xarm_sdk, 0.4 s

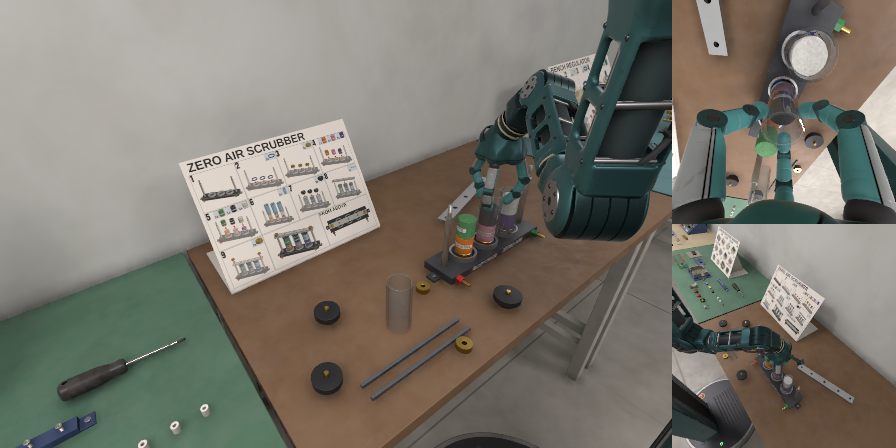R 343 -212 939, 0 0 -100, -99 14 0, 42, tips 0 -30 152, 25 14 152, -25 15 152. Base. Camera -55 435 1336, 72 -44 -53, -56 -83 -8
arm.set_servo_cartesian([342.8, -211.9, 938.7, 179.8, 0.1, -98.3])
arm.set_gripper_position(242)
arm.move_thumb(0.0, -30.2, 151.8)
arm.move_index(25.0, 14.4, 152.2)
arm.move_middle(-25.2, 14.5, 152.2)
base.move(0.0, 0.0, 0.0)

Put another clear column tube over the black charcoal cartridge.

arm.set_servo_cartesian([342.9, -212.0, 918.3, 180.0, 0.0, -98.3])
arm.set_gripper_position(158)
arm.move_thumb(0.0, -19.8, 148.1)
arm.move_index(11.8, 6.9, 146.3)
arm.move_middle(-11.5, 6.3, 146.3)
base.move(0.1, 0.0, 0.0)
